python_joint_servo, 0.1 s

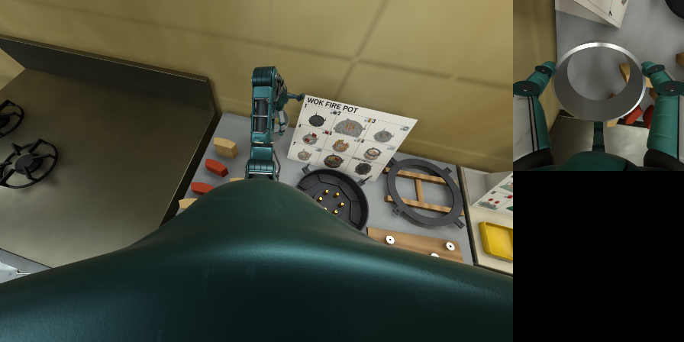R joints 4 35 94 -19 -93 -157, 589 -72 212, 1 1 -100, -82 57 0, 136, tips 0 -76 154, 66 38 153, -66 38 153. Torso joints 730. Base. Camera 91 -1 801, 41 -1 -91, -2 -100 0
arm.servo_j([0.074, 0.611, 1.647, -0.328, -1.622, -2.731])
arm.gripper.move(0.136)
arm.move_thumb(0.000, -0.076, 0.154)
arm.move_index(0.066, 0.038, 0.153)
arm.move_middle(-0.066, 0.038, 0.153)
torso.move(0.730)
base.move(0.000, 0.000, 0.000)

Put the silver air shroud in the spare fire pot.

arm.servo_j([0.139, 0.540, 1.818, -0.379, -1.739, -2.730])
arm.gripper.move(0.121)
arm.move_thumb(0.000, -0.041, 0.155)
arm.move_index(0.018, 0.011, 0.152)
arm.move_middle(-0.019, 0.011, 0.152)
